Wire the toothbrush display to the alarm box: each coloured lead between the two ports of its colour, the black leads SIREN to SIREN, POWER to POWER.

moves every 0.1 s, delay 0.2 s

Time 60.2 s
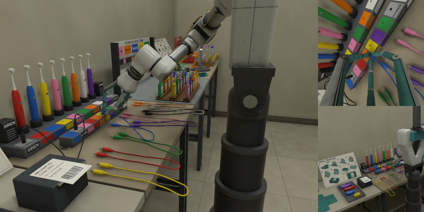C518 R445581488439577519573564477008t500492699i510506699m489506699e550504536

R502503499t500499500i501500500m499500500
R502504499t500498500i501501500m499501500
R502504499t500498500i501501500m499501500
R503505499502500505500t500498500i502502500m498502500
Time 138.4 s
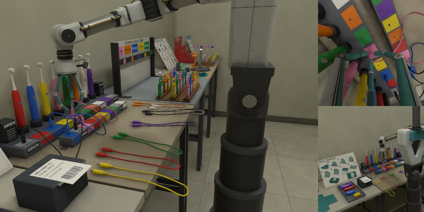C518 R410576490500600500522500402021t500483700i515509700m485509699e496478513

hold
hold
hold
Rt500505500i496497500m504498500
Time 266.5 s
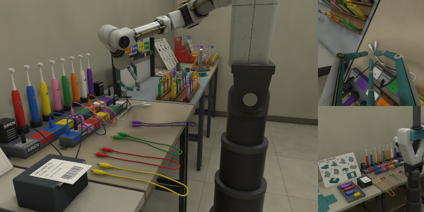C518 R471570539529583548465556425022t500482699i515508699m485509700e531489536

R497508502505508500500
hold
R500500499501502500500
hold
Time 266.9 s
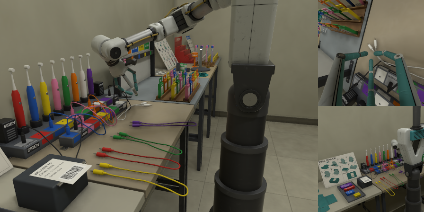C518 R469575541536579550454561436022t500482699i515508699m485509700e527492533

hold
R503502502
R506506506
R512514514
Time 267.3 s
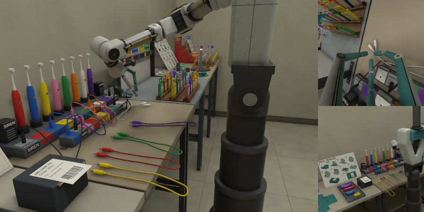C518 R469575541537579550454562436022t500482699i515508699m485509700e527492533

R517520520500501501500e514501506
R519524523
R519524522
R515520517500501500500
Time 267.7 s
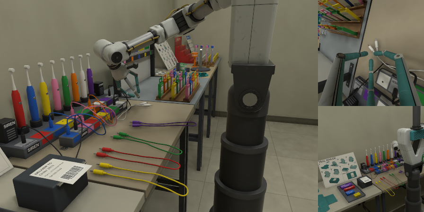C518 R473580546537579549453561437022t500482699i515508699m485509700e531493535

R510515511
R506511506
R504509503
R500506503
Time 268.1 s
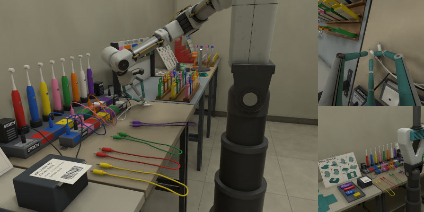C518 R478588552537579549452561437022t500482699i515508699m485509700e534494535

R496504503i501502501
R494502504i503503501
R493500504i502504501
R496501502
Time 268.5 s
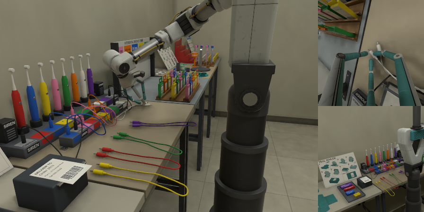C518 R478590553537579549453561437021t500482699i514506699m485509700e533495534

R499503500i500504501
Ri499505501
Ri498506501
Ri499503500
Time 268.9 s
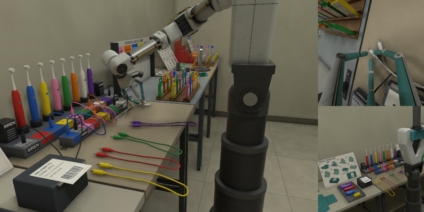C518 R476591554537579549452561437023t500482699i517507700m485509700e532496534

Rt500502500i497500500m503498500
Rt500504500i495498500m504498500
hold
Rt500499500i499500500
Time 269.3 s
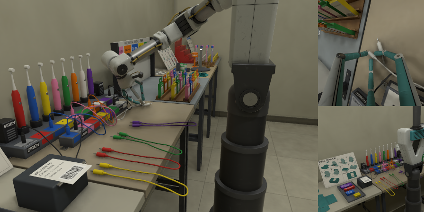C518 R476591554537579549452561437018t500484699i514508699m487507700e532496534

Rt500504499i493497498m507496498
Ri492496497m509496497
Rt500505499m508496497
Rt500503499m508497497
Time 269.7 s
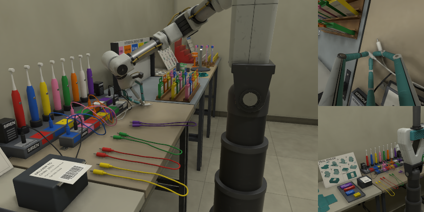C518 R476591554537579549452561437011t500489698i511505699m490504699e532496534

hold
hold
hold
hold
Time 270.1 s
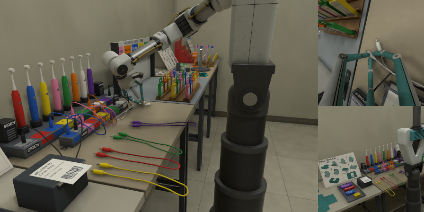C518 R476591554537579549452561437009t500490698i511505699m490504699e532496534

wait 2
R501498498
R501494498
R503487497500498500500
R508478492498495501500
R515471486495490501500
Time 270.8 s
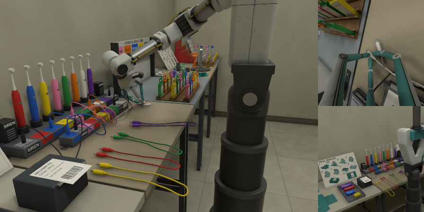C518 R477589554537579549453561436009t500490698i511505699m490503699e533495534

R518469480493485501500
R517471476492481501500
R511479474493479501500
R507487474493478501500
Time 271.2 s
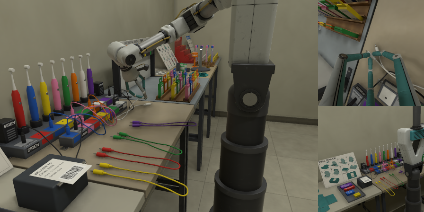C518 R481581548528583549463556426009t500490698i511505699m490503699e543489540

R504493475494478501500
R503495475494478501500
R502495476494478502500
R502495476494478502500e520489506
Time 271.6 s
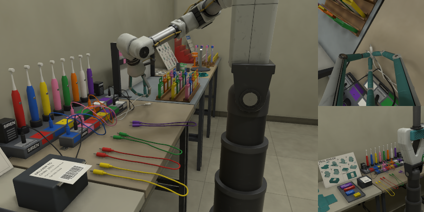C518 R482578540513587548483549415009t500490698i511505699m490503699e551486542

R502495476494478502500
R502494476494477502500
R502494476494477502500
R502494477495477502500
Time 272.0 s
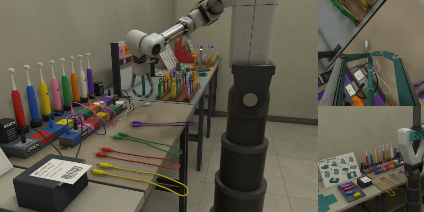C518 R481577532499590543506543410009t500490698i511505699m490503699e557483544

R500496476497477503500
R497497477499477503500m508499498
R495498477501477504500
R494499478503478505500
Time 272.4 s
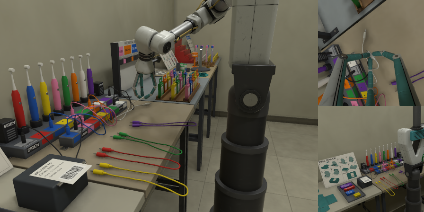C518 R480575524485592537530540413009t500490698i511505699m490503699e563481545

R493499479504478505500
R493499479504478505500
R492499479505477505500
R493500480505477506500
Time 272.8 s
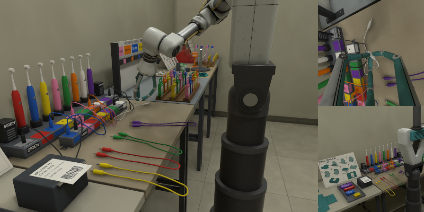C518 R476575516471589535549545426009t500491698i511505699m490503699e565482545

R492500480505477506500
R492500480504478506500
R492499480504478505500
R490500481504478505500
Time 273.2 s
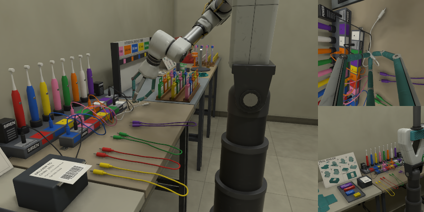C518 R472575510456585530564553444009t500491698i511505699m490503699e568483544

R482502486505479505500
R473506491505481505500e493502499
R463509498505485505500e483505498
R459510503505488504500
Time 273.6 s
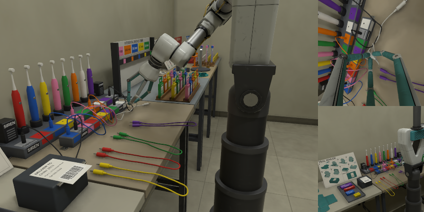C518 R464576504444580521573560467009t500491698i511505699m490503699e568484544

R465509504504492503500
R475506504503495502500
R486502502501497502500
hold
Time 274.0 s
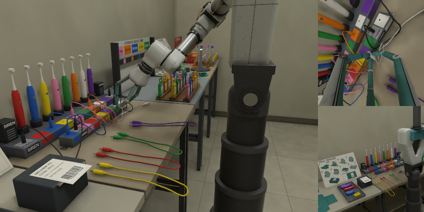C518 R453579505440577519574563476009t500491698i511505699m490503699e561487543

hold
hold
R498502499t500502500i490496497m510497497
R496504500t500506498i485493495m516494494
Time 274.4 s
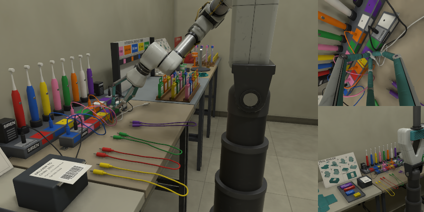C518 R451580506438577518573564477009t500491698i511505699m490503699e561487543

R496506500t500506498
R499505499t500504499i490496496m511497496
R501504499t500501500i497499499m503500499
R502503499t500498501i500501500m499501500
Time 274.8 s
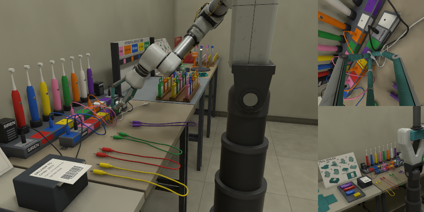C518 R450582506438576518573564477007t500493697i511504699m491502699e559488543

R502503499t500497500i501501500m499501500
R502503499501501500500t500497500i501501500m498501500
R503504498502501505500t500497500i502502500m498502500
R504505498504500510500t500497501
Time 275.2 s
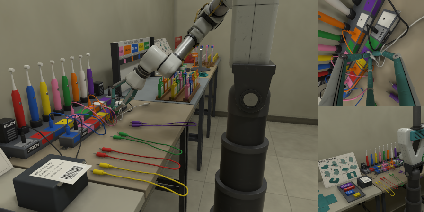C518 R451583506438576519573565477011t500490697i513505699m488503699e559489543

R504505498504500513500i501500500
R504505498504500514500
R502503498503500510500
hold
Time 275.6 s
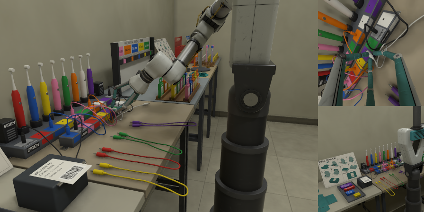C518 R451583506429567522564574480016t500486698i515506700m487504699e562492542

Rt500502499
Rt500498501i496501500m503501500
Rt500501500i494499499m505500499
Rt500506499i491496497m509497497
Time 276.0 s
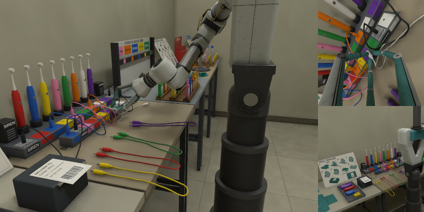C518 R451584506426563523560578481016t500485699i513506700m488505699e562494541

hold
Rt500507498i494497497m507496497
hold
Rm507496498
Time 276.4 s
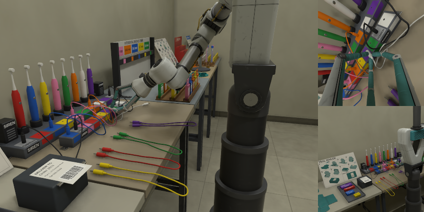C518 R451584506426563523560578481011t500485699i509506698m491505698e562494541

Ri494496498
R500498499
R501495499
R501489499m507495497
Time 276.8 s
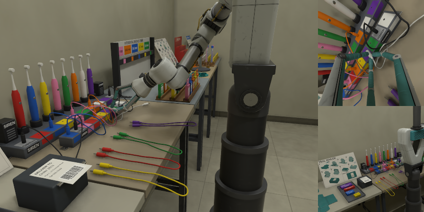C518 R451584506426563523560578481011t500485699i509505698m491505699e562494541

R501482499499500496500t500507498i492495497m508494497
R500474500498500492500t500507498i491495496m509494496
R499463500496500486500i491495497m508495497
R499455500494500482500t500506498i492496497
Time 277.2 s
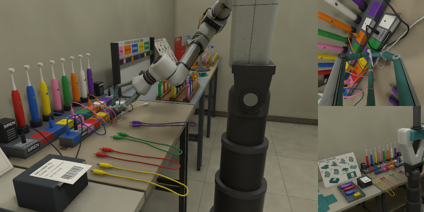C518 R451579506428566522563575480009t500487698i509505698m492504698e563491542

R499450499493500479500
R499449500493500477500t500508498i490494496m511495496
R498452502493500476500t500509497i488493495m513494495
R497458508493500476500t500510497i487492495m514493494e478468502
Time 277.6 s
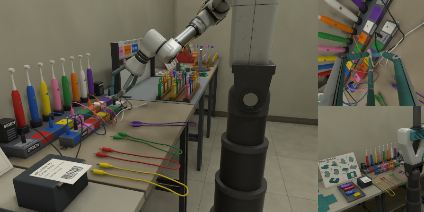C518 R452563507448584516580554475008t500488698i509505698m492504699e562480545

R494471520493500476500e475474500
R489483535493500476500
R486493546493500476500
R483498550493500477500
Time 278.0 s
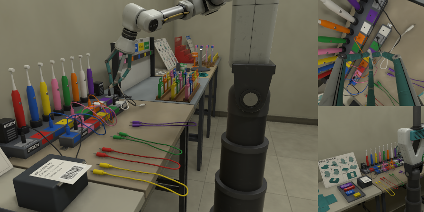C518 R451554513470595510591531472008t500488698i509505698m492504698e554471545

R484506550493500480500
R486512547495500484500
R491514538497500490500t500508498i489494496m511494496
R495512526499500494500t500506499i491495497m509495497
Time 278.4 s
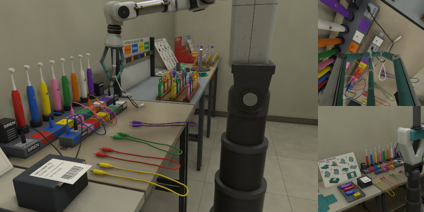C518 R447556530495600501595505471008t500488698i509505698m492504698e541469543

R498506513t500506498
Rm509495496
hold
hold
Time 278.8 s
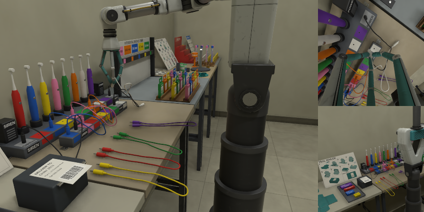C518 R445560537500600500596500471008t500488698i509505699m492505699e536470541

hold
R501499499
hold
hold
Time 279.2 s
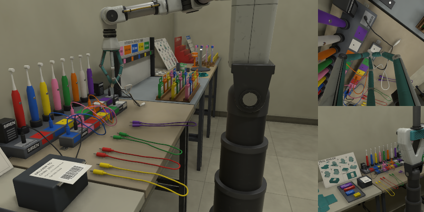C518 R445560537500600500596500471008t500488698i509505699m492505699e536470541

hold
hold
R503501497
R507505495
R514512492
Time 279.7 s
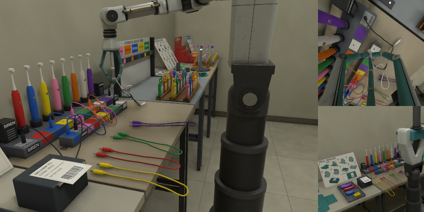C518 R446560537500600500596500471008t500488698i509505699m492505699e536470541

R519518490e514503504
R521523489
R518524490
R512520493500501500500
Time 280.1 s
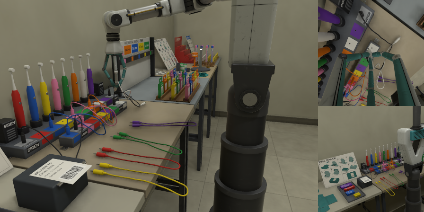C518 R451566535500600500596500471008t500488698i509505699m492505699e540472542

R506515496
hold
R501503498
hold
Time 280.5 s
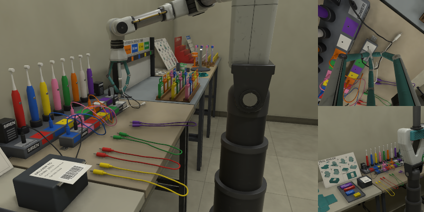C518 R454572533500600500595500470008t500488698i509505699m492505699e542474543

hold
hold
hold
hold
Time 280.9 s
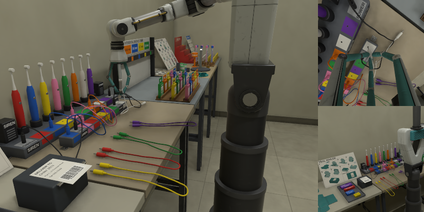C518 R454573533500600500595500470008t500488698i509505699m492505699e542474542

R501500499
R501502499500499501500t500505498i492495497m508496497
R501505499t500504499i493496498m507496498
R501507499i494496498m506496498
R501507499m506497498
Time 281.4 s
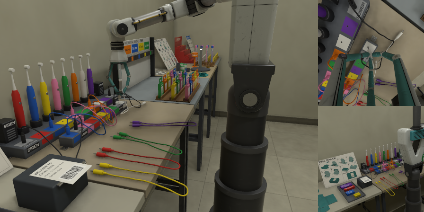C518 R454573533500600500596501470008t500488698i509505699m492505699e542474543

R500506499
R498502501t500504499
R495499504i495497498
R493496506
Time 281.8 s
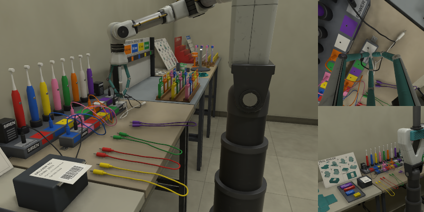C518 R454576533499600500596501471009t500488699i509505699m492505699e541475542

R492496507
R492498508t500504499i494496498m506496498
R492500508i493496497m507496497
Rt500505498i492495497m508495497
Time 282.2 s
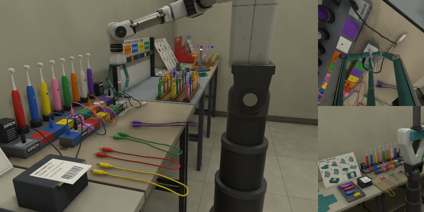C518 R451575536499600500596501471008t500488699i509505699m492505699e539475542

R498501502
hold
hold
hold
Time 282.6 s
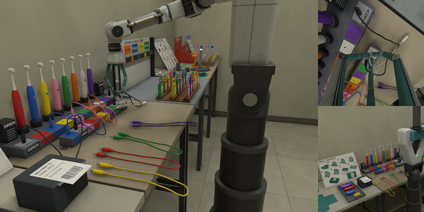C518 R449575537499600500596501471007t500489698i509505699m493504698e538475541

R501501499
hold
R502501498
R503501497
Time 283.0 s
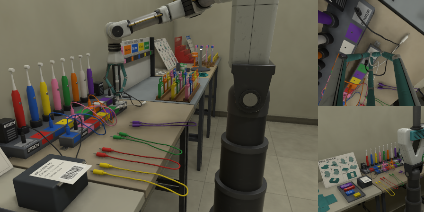C518 R449575537499600500596501471007t500489698i509505699m493503698e538475541

R504503497
R503504498
R503505498
R503506499
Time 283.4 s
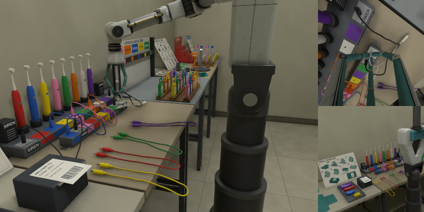C518 R449575537499600500596501471007t500489698i509505699m493503698e538475541

R503507499
R503508499
hold
hold
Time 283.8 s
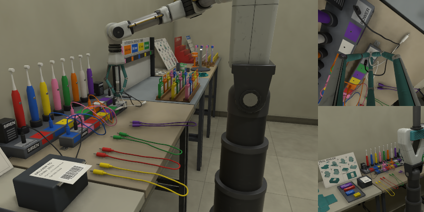C518 R450576537499600500596501471007t500489698i509505699m493503698e538476541

hold
R503502499t500504500i493497498m506498499
R503499499t500500501i498499499m501500500
R502498499t500496501i503503500m495504501
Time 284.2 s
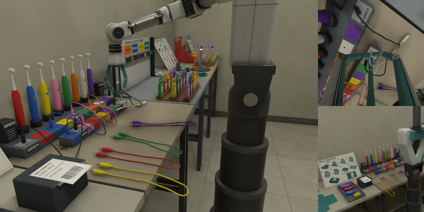C518 R450576537499600500596501471007t500489698i509505699m493503698e538476541

Rt500495501i505504501m493505501
Rt500495501i505503501m493505501
Rt500498500m497502500
R501496498i501500500
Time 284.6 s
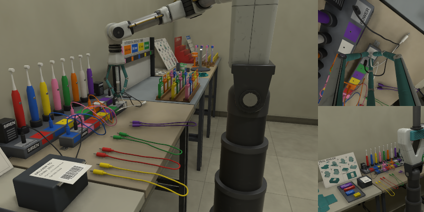C518 R450576537499600500596501471019t500484700i514508700m486508699e539476541

R501494498
R500493499
R501494499
hold
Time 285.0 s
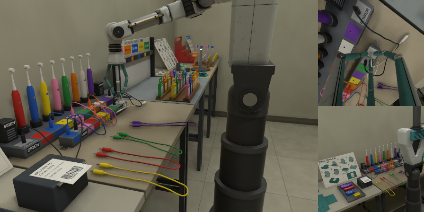C518 R450575537499600500596501471021t500483699i515508700m485508699e539475541

hold
hold
Rt500504500i495497500m504498500
hold
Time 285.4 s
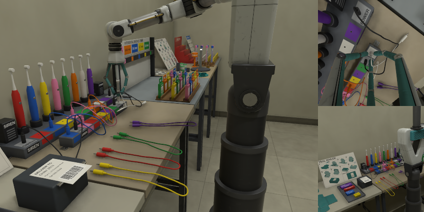C518 R450574537499600500596501471020t500484699i514508700m485508699e539475542

Rt500504500i495497499
Rt500504500i495497500m504498500
Rt500504500i496498500
Rt500504500i496498500m504498500
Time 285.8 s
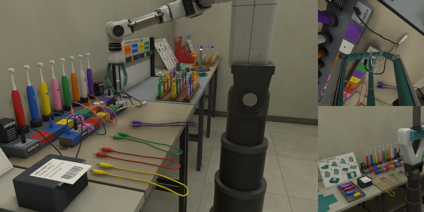C518 R450574537499600500596501471009t500489699i508505699m489506699e539475542

Rt500504500i499500500m504498500
Rt500504500m501500500
Rt500503499i494497498m505497498
Rt500507497i488493496m510494496
